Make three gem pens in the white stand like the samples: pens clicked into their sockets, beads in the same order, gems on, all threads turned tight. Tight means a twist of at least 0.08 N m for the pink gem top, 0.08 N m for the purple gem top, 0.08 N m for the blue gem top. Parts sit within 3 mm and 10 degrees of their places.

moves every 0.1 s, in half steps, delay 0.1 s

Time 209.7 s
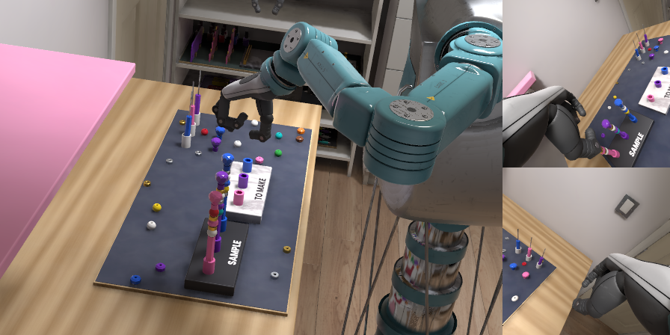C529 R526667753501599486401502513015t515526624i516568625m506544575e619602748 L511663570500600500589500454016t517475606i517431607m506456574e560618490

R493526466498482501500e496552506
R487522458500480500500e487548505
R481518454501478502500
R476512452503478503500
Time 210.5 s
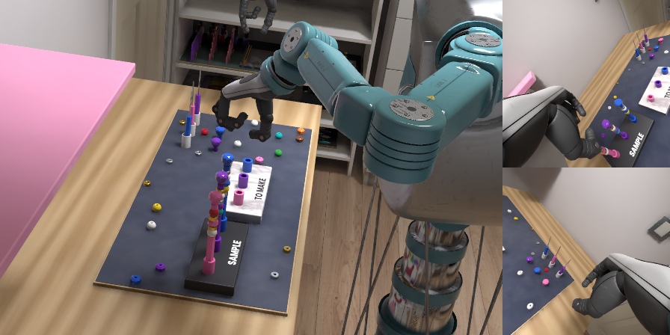C529 R518674735502599489402501482015t515526624i516568625m506544575e613621750 L511663570500600500589500454016t517475606i517431607m506456574e560617490

R475492461508480503500e469508498
R477490466508482503500
R481490469508484503500
R485492474505488502500
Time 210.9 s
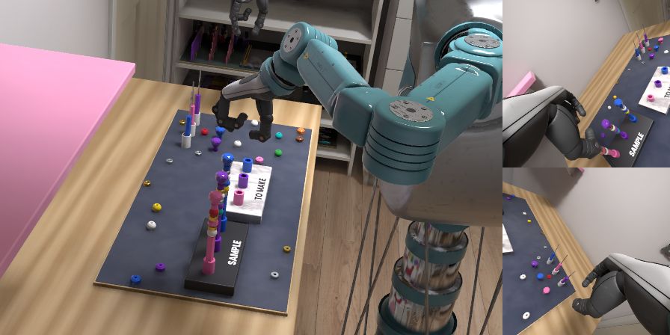C529 R513672727501600496405500469015t515526624i516568625m506544575e606623749 L511663570500600500589500454016t517475606i517431607m506456574e560618490

R487492479505490502500e484498498
R489494485505492502500e484494498
R492496490503494501500
hold
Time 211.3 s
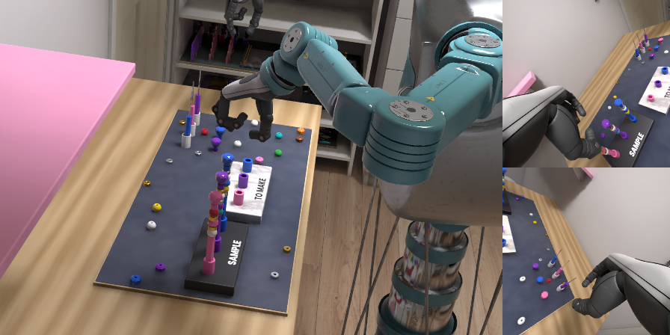C529 R511671723500600500407500462015t515526624i516568625m506544575e603624749 L511663570500600500589500454016t517475606i517431607m506456574e560618490

R499498498
hold
R500500500
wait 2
R489508489502500499500 L489506500500506500500
